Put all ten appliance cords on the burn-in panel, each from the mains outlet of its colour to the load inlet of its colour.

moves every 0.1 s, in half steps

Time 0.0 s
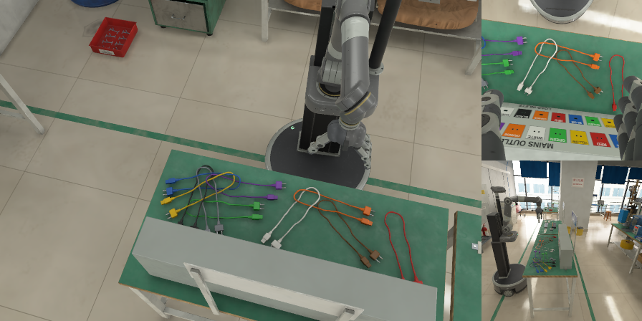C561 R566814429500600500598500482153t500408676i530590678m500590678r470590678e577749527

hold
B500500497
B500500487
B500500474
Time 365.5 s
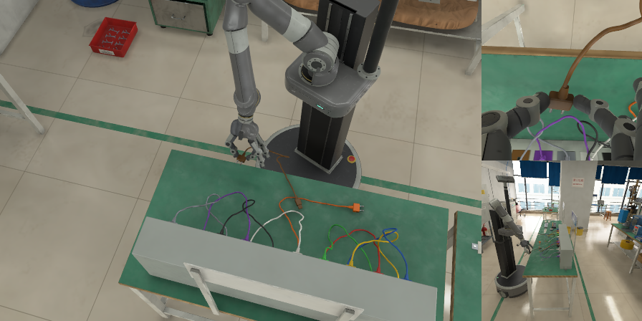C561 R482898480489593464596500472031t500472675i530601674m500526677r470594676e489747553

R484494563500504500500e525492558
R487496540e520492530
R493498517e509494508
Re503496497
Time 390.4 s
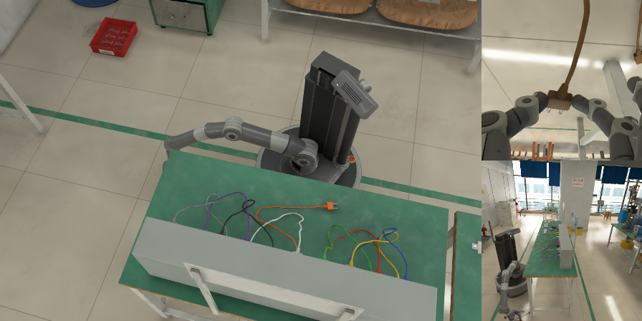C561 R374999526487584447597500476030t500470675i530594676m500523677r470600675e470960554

R530402528493496501500t500538482m500448468e535436530
R531402524492496499500e538440529
R530400521492496499500e536444522
R529400514491496501500t500537483e539446516
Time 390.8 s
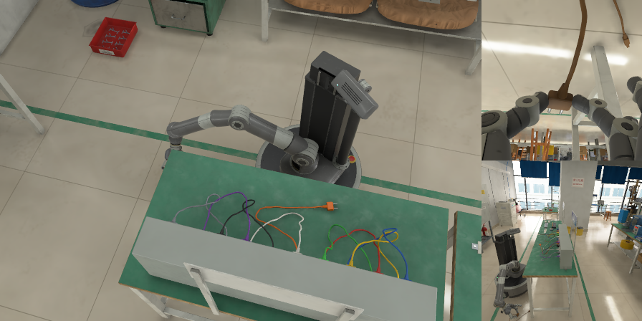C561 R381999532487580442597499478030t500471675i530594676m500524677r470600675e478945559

R529400512493496501500e540448513
R531400509493496501500e539450510
R530398502491496501500e540454508
R530400500492496499500e539458506
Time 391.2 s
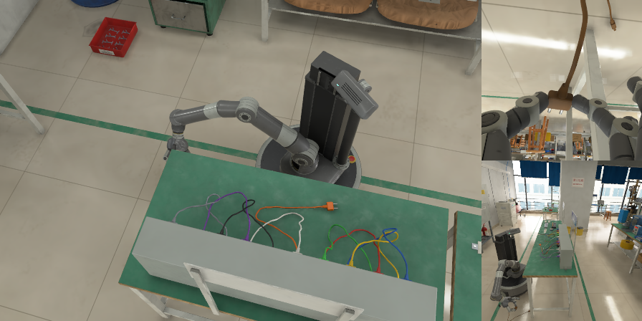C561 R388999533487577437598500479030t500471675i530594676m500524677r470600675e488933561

R530398495494494500500e538460503
R530400491493494501500
R529400488491496501500
R531400489491496501500
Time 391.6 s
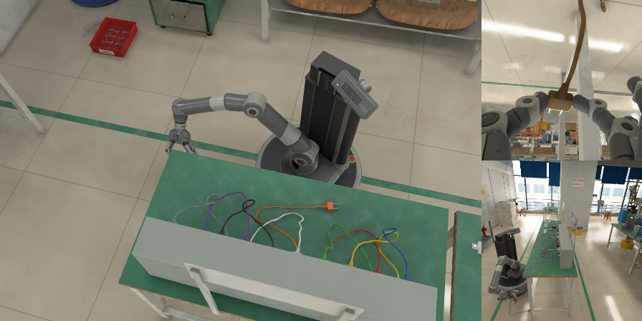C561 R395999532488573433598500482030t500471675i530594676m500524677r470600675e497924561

R531400489491494501500
R529400488491494501500
R528400490492496499500
R531398489494496500500e532480502
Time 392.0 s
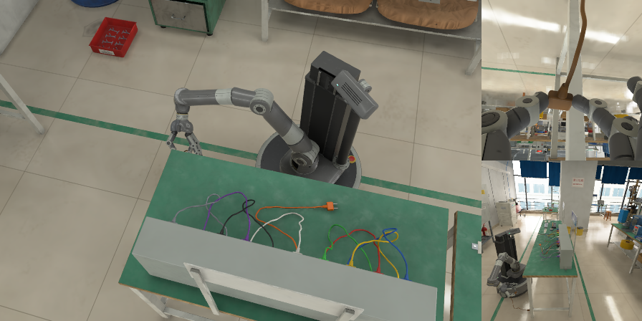C561 R402977530490569429599499485030t500471675i530594676m500524677r470600675e505917560

R529402488493496501500
R528406490491496501500
R526414489491496501500
R524420490494496500500
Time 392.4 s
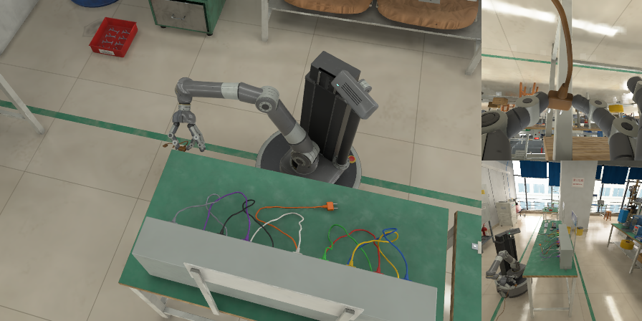C561 R408956527491566425599499488030t500471675i530594676m500524677r470600675e511913560

R521430492494496500500
R518438493496496500500
R518446494496496500500
R516452494496498500500
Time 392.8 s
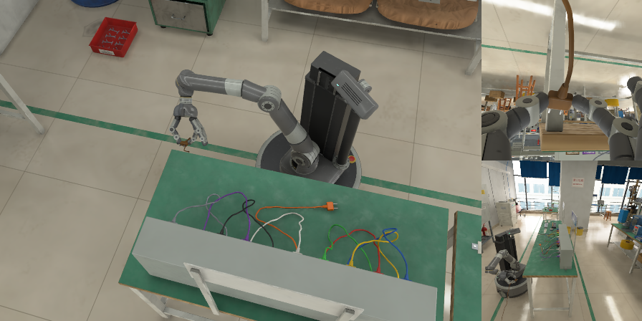C561 R413942526493563423600499490030t500471675i530594676m500524677r470600675e513912560

R510462496496498500500
R508470497
R505482498
hold
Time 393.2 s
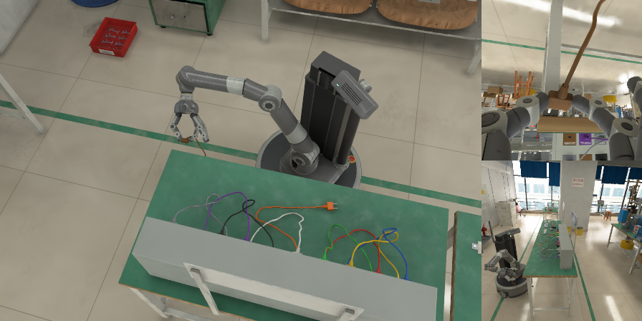C561 R415935525493562422600499491030t500471675i530594676m500524677r470600675e514912560

R500498500
hold
hold
hold
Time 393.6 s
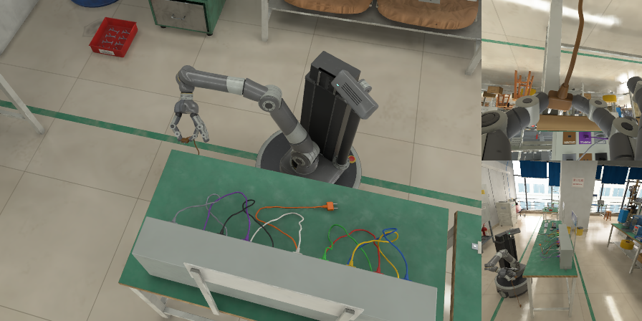C561 R415935525493562422600499491030t500471675i530594676m500524677r470600675e514912560

R500496500e501496507
R500488500e501488507
R502480501e502480501
R500476500e501474498
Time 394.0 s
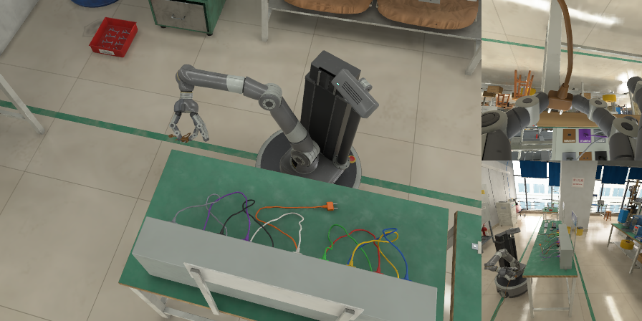C561 R415932525494562421600499491030t500471675i530594676m500524677r470600675e514909560

R500470500e500470500
R500464500e500464500
R500458500e500460500
R500452500e500458500
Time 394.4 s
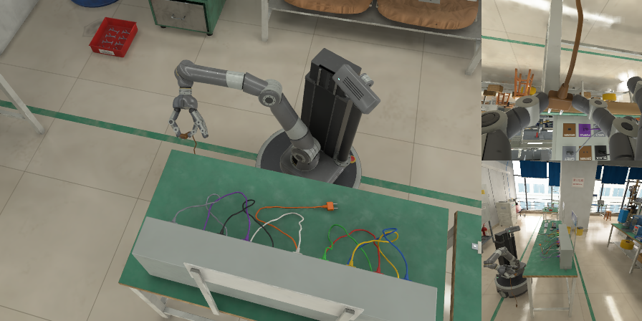C561 R415924525493562422600499491030t500471675i530594676m500524677r470600675e514902560

R500448500e497460501
R500452500e498460499
R500456500e500460500
R502458501e500458500
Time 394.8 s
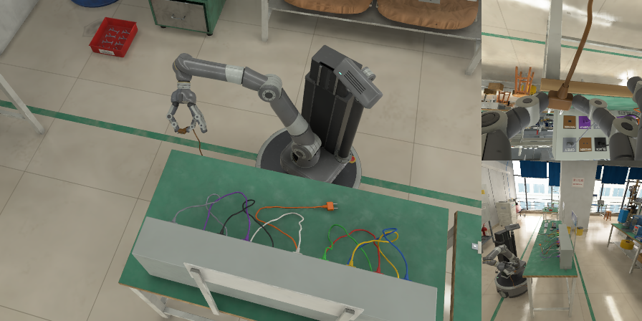C561 R415914525493562422600499491030t500471675i530594676m500524677r470600675e514893561

R502460501e500458500
R500460500e500460500
R500458500t500535484m500450470r500499500e500460500
R500460500t500530488i500499501m500456477e500460500
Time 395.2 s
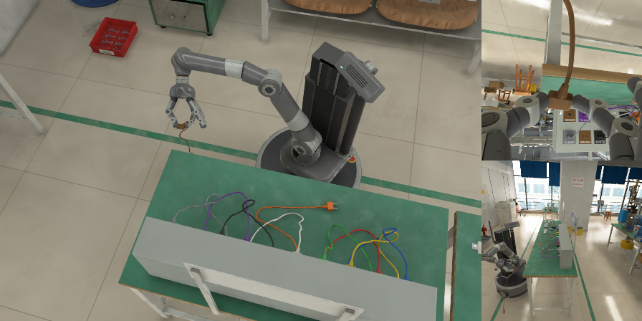C561 R415905525493562422600499491030t500471675i530594676m500524677r470599675e514884561

R500460500t500524491i500498501m500463483r500497501e500460500
R500460500t500519494i500497501m500471488r500496502e500460500
R500462500i500499500r500496502e500460500
R500462500t500521493i500501500m500468486r500497501e500460500
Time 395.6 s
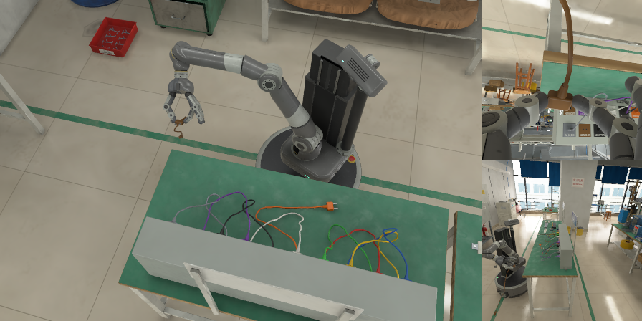C561 R415896525493562422600499491031t500470676i530592677m500524678r470596676e514875561

R500458500t500524491m500466484r500499500e500460500
R500458500t500520493m500471488r500498500e500458500
R500456500t500518494m500474490r500499500e500458500
R500458500e500458500
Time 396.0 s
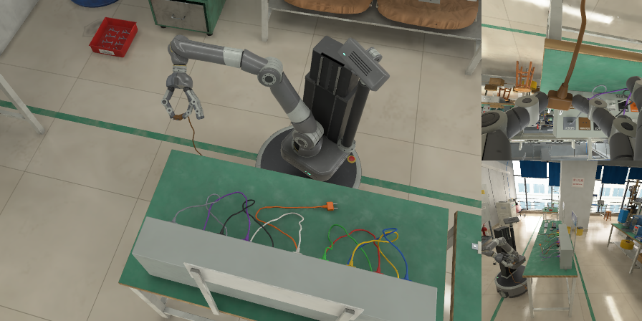C561 R415887525493562422600499491031t500470676i530593677m500524678r470593677e514866561

R500460500t500520493i500501499m500471488r500501500e503458499
R500458500t500522492m500468486e500458500
R502458501t500524491m500465484e500458500
R502458501t500527489m500461480r500501500e500458500
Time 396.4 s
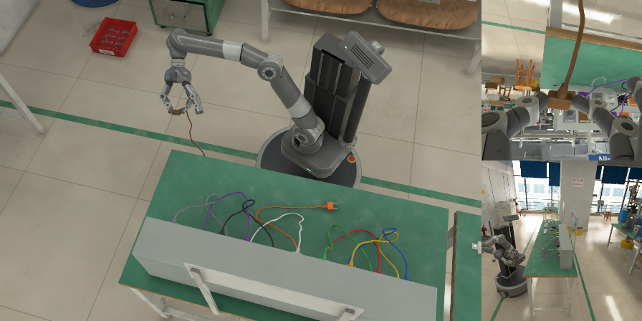C561 R415877525493562422600499491031t500470676i530594676m500524678r470594677e514856561

R500458500t500529488m500458478e500458500
R501456498t500531487m500456476e500458500
R501460498t500532486m500454474e500460500
R500460500t500534485m500452472e500460500
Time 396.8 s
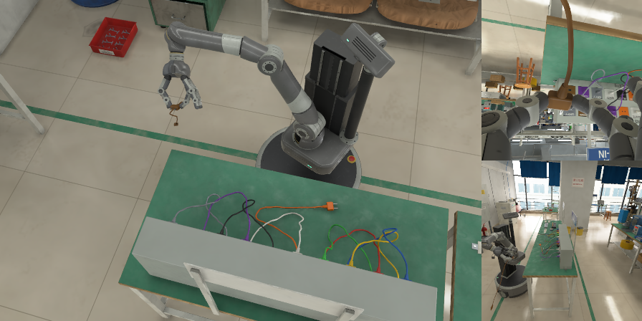C561 R415868525494562422600499491030t500470675i530594676m500524677r470595677e514847561

R500458500t500535484m500450470e500460500
R500460500t500537483m500448468e500460500
R500462500e500460500
R500462500e500460500
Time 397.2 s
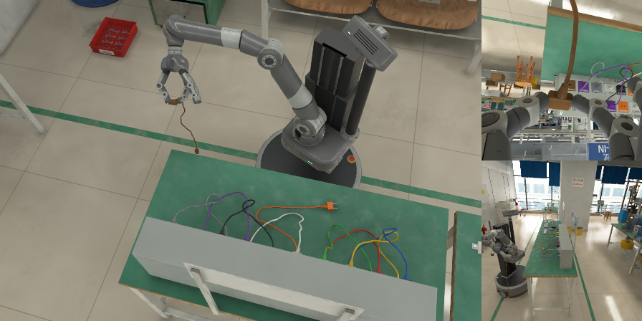C561 R415859525493562422600499491030t500471675i530594676m500524677r470595677e514838561

R500460500e500460500
R500458500e500458500
R500456500e500458500
R502456501e500458500
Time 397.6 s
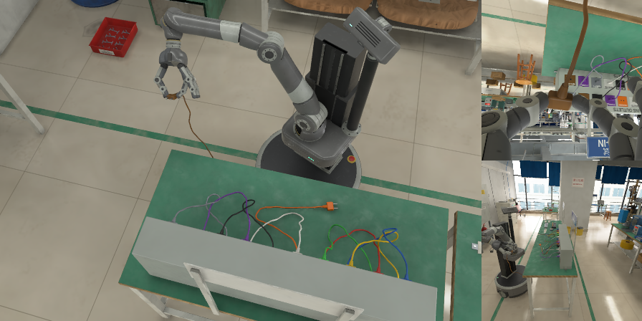C561 R415850525493562422600499491030t500471675i530594676m500524677r470595677e514829561

R502458501e500458500
R500460500e500458500
R500462500e500458500
R500464500e501458498
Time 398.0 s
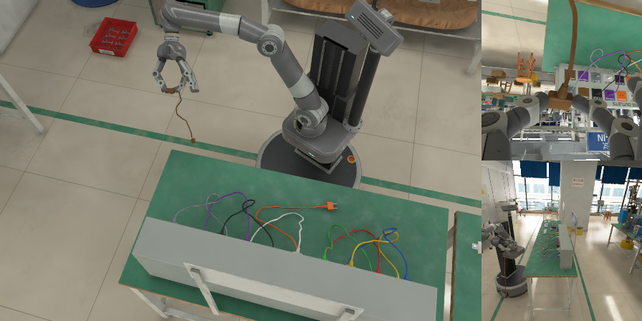C561 R415841525494562422600499491030t500471675i530594676m500524677r470595677e514820561

R500468500e503458499
R501474498e503466499
R500482500e500478500
R500488500e500488500
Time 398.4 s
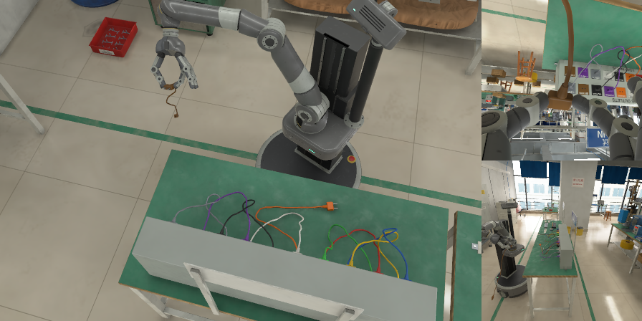C561 R415836525493562422600499491030t500471675i530594676m500524677r470595677e514812560

hold
Rt500535484m500449470r500499500
Rt500530487i500496502m500456476r500497501
Rt500525491i500492503m500463482r500495502
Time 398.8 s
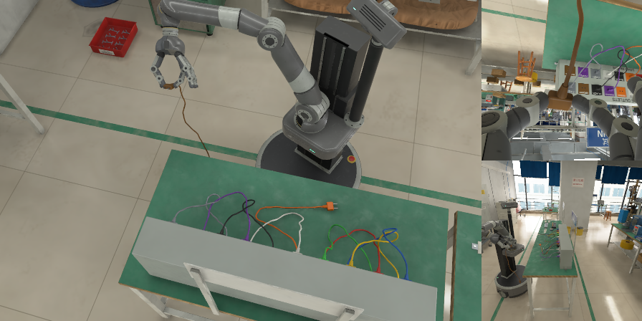C561 R415835525493562422600499491030t500471675i530594676m500524677r470593677e514812560

Rt500519493m500470487r500494502
Rt500517495i500499501m500473490r500497501
R500498500i500503499r500501499
Ri500505498r500504498
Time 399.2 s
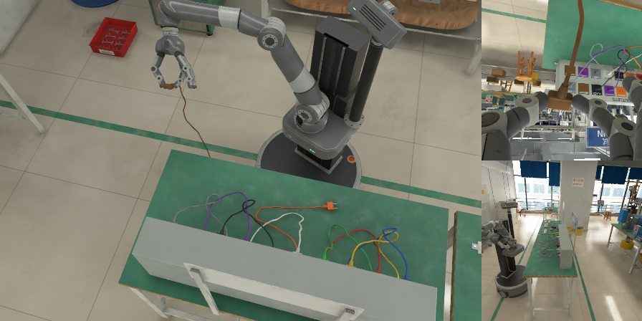C561 R415835525493562422600499491031t500470676i530590678m500524678r470589678e514812560

hold
R500494500
R500488500e500490500
R500482500i500502499r500502499e502480501
